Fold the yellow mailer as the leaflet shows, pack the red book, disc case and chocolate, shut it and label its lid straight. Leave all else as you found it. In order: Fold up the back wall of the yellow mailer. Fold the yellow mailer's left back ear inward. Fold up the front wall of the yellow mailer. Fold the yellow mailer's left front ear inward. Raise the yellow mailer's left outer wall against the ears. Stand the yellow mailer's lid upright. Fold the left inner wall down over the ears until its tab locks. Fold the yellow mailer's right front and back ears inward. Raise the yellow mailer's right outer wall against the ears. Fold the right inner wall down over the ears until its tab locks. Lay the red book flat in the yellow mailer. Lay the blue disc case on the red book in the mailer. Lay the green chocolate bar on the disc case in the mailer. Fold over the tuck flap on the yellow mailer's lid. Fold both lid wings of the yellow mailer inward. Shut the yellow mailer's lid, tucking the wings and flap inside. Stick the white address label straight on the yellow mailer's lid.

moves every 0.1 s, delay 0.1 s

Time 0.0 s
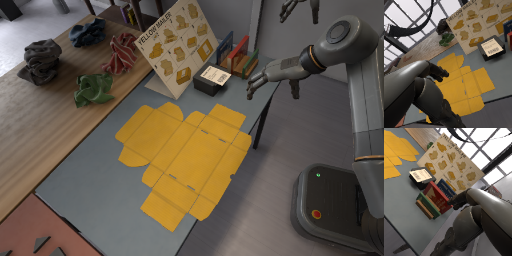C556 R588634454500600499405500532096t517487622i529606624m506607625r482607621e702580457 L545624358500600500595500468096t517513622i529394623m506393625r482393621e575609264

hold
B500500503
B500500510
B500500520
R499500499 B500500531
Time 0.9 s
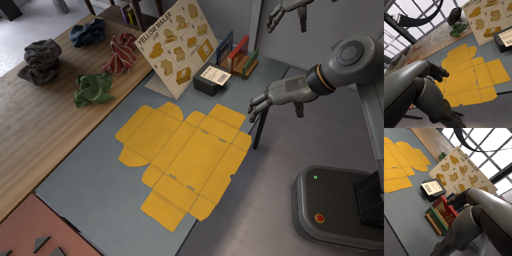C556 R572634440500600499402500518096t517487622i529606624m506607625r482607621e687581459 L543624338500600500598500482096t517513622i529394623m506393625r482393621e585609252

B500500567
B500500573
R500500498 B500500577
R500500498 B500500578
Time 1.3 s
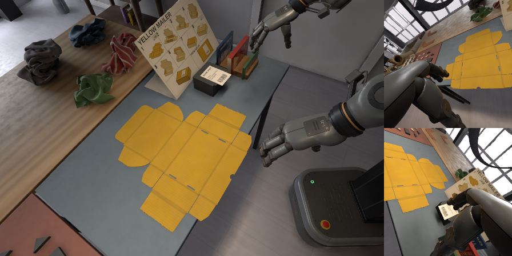C556 R553634414501600499400501497096t517487622i529606624m506607625r482607621e662581458 L546624309500600500600500503096t517513622i529394623m506393625r482393621e604609234

B500500580
B500500581
B500500579
B500500577
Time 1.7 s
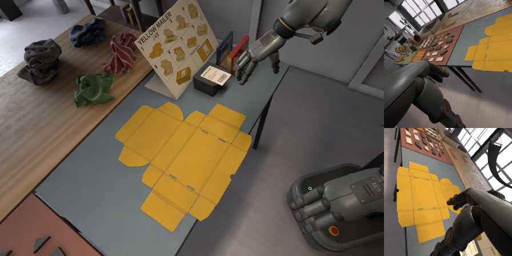C556 R538634381501600500404501473096t517487622i529606624m506607625r482607621e633581450 L557624277500600500596500527096t517513622i529394623m506393625r482393621e632609218

B500500573
B500500569
B500500563
R500500501 B500500556
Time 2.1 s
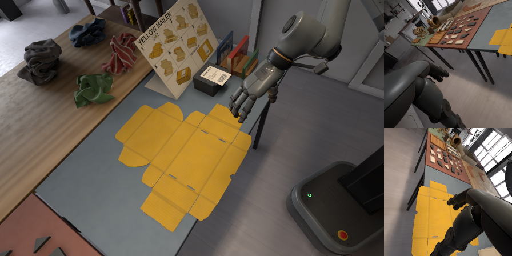C556 R532634348501600500412501452096t517487622i529606623m506607625r482607621e609581436 L573624251500600500588500547096t517513622i529394623m506393625r482393621e660609210

B500500548
B500500540
R500500502 B500500531
B500500522
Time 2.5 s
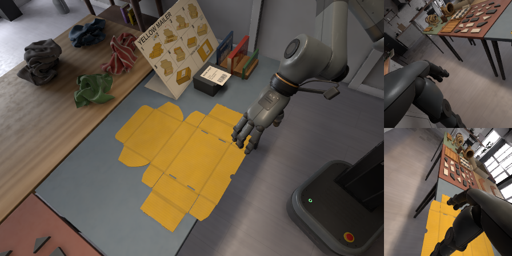C556 R532634327501600500420501441096t517487622i529606623m506607625r482607621e595581424 L586624237500600500580500559096t517513622i529394623m506393625r482393621e679609209

L499500501 B500500512
R500500501 L499500502 B501500503
B506500498
B515500497
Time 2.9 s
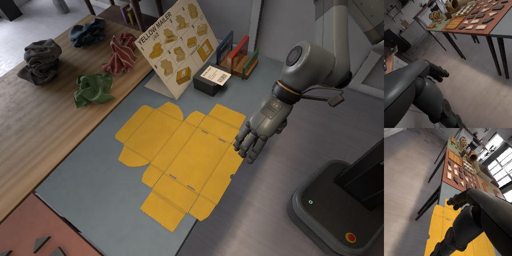C556 R532634323501600500422500438096t517487622i529606623m506607625r482607621e591581420 L589623234500600500578500562096t517513622i529394623m506393625r482393621e685609209

B524500496
L497502497 B533500495
B540500494
B547500493
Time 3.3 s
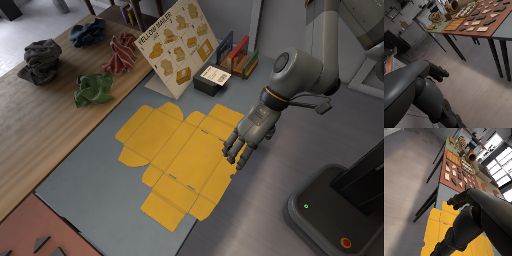C556 R523634317500600500421500439096t517487622i529606623m506607625r482607621e585580415 L579623228500600500579500561096t517513622i529394623m506393625r482393621e676609203

B553500492
B559499491
B563499491
B567499492
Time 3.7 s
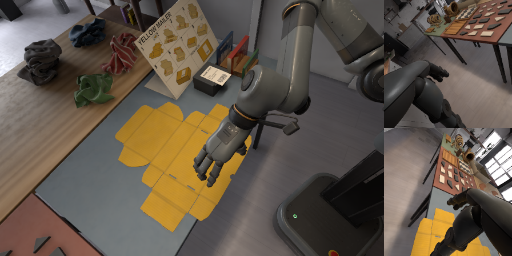C556 R503634306500600500419500441096t517487622i529606623m506607625r482607621e568580403 L557623216500600500581500559096t517513622i529394623m506393625r482393621e655609189

B568500493
B569499491
B568499490
B566499491
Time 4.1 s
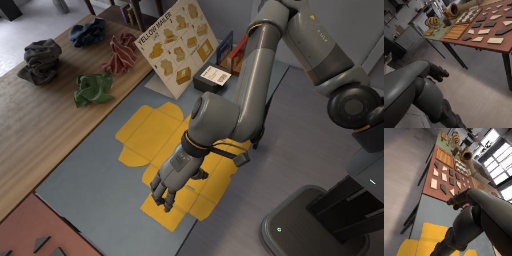C556 R478634292501600500418501443096t517487622i529606623m506607625r482607621e546580388 L529624200500600500582500557096t517513622i529394623m506393625r482393621e627609171

B564500493
B561500492
B557499492
B551499492
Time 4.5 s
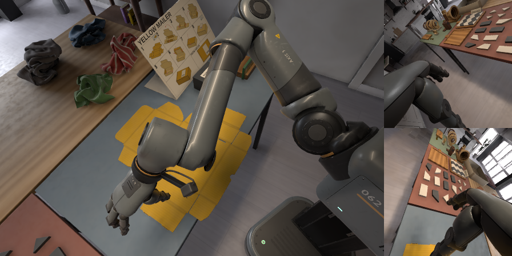C556 R455634280501600500416501445096t517487622i529606623m506607625r482607621e525580374 L504624187500600500584500555096t517513622i529394623m506393625r482393621e600609155

B543500495
B536500497
L503498501 B528500497
B520500497
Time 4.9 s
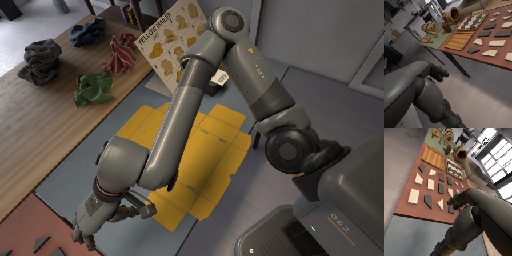C556 R439635273501600500415501447096t517487622i529606623m506607625r482607621e510580364 L486624179500600500585500553096t517513622i529394623m506393625r482393621e580609144

B512500498
B504500498
B499500493
B497500485
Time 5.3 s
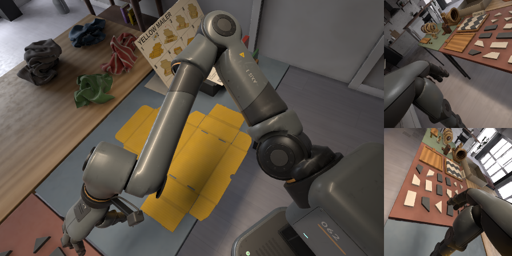C556 R435635272501600500415501447096t517487622i529606623m506607625r482607621e505580362 L482624177500600500585500553096t517513622i529394623m506393625r482393621e575609141

R501499501 B496500474
L499500501 B495500466
R499500502 B494500458
B493500451
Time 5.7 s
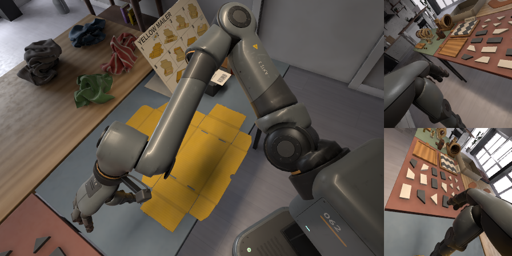C556 R438634285501600500411501454096t517487622i529606623m506607625r482607621e513580368 L477624187500600500589500546096t517513622i529394623m506393625r482393621e567609143

L501499501 B492500444
R501500501 B491500438
R501500501 L500500501 B490500433
B489501428
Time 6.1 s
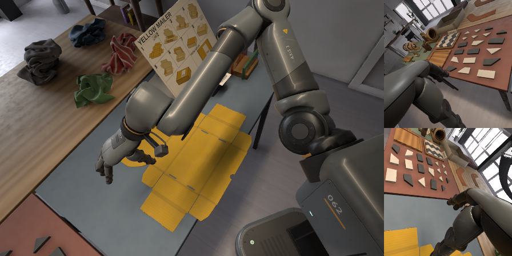C556 R446634312501600500404500470096t517487622i529606623m506607625r482607621e534580380 L467623209500600500596500529096t517513622i529394623m506393625r482393621e550609150

L500500501 B488501423
R501499501 L501499501 B488501420
B488501419
B488501418
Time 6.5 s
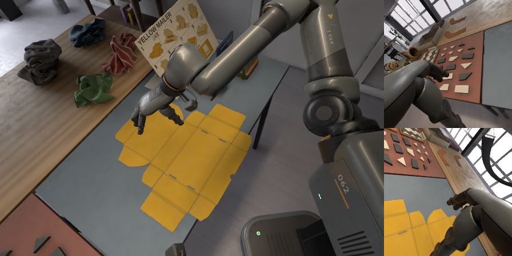C556 R465634346501600499400501493096t517487622i529606623m506607625r482607621e565580391 L461623241500600500600500506096t517513622i529394623m506393625r482393621e528609163

B488501419
B489501420
B489501422
B489501425
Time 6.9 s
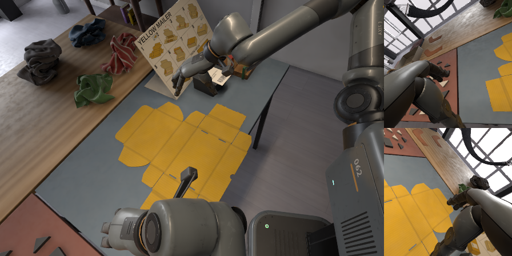C556 R492634375500600499402500518096t517487622i529606623m506607625r482607621e600580394 L463623274500600500598500482096t517513622i529394623m506393625r482393621e508609183

B489501429
B490501435
B491501440
R499500499 B492501447
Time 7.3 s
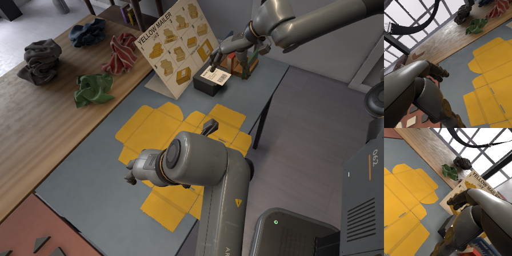C556 R521634395500600499408500539096t517487622i529606623m506607625r482607621e631580390 L471623302500600500592500461096t517513622i529394623m506393625r482393621e495609204

L499500499 B493501455
B494501462
B496500470
R499500499 B497500479
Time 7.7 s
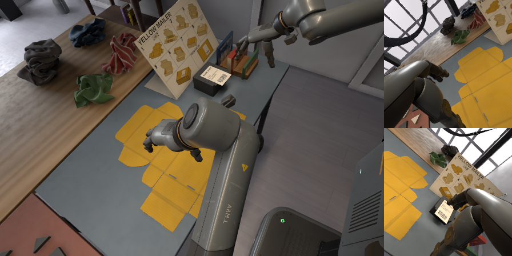C556 R541634404500600499414500551096t517487622i529606623m506607625r482607621e651580383 L479623319500600500586500449096t517513622i529394623m506393625r482393621e489609219

L499501499 B498500487
R498500499 L499501498
hold
hold
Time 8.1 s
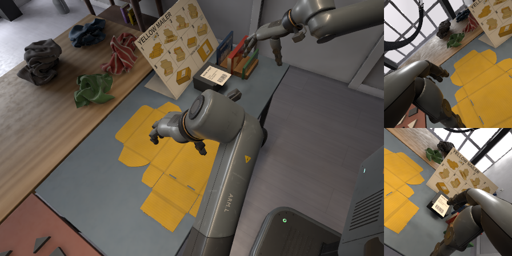C556 R546634405500600499416500554096t517487622i529606623m506607625r482607621e657580381 L481624322500600500584500446096t517513622i529394623m506393625r482393621e488609224

hold
hold
hold
Lt500501499i500498499
Lt500508497i501491496m500495498r500498499
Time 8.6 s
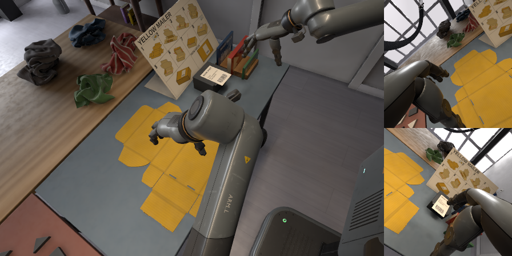C556 R545634405500600499416500554096t517487622i529606623m506607625r482607621e657580381 L481624322500600500584500446096t517513622i529394623m506393625r482393621e488609223

Lt500515492i502484491m500490494r499492495
Lt500520488i502479485m500481487r498483489
Lt500517488i502483487m500481486r498481487
Lt500510492r499488491
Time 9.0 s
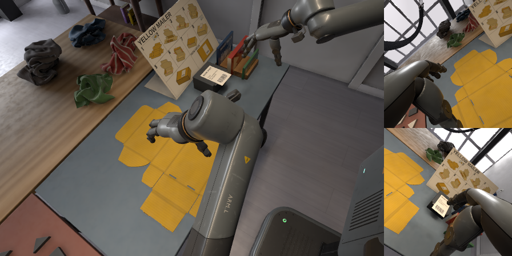C556 R545634405500600499416500553096t517487622i529606623m506607625r482607621e657580381 L481624322500600500584500446096t517530613i531377614m506379616r481381614e488609223

Lt500505495i501495494m500493494r499493494
Lr499495496
hold
Rt500499499i500502499 Lr500498498
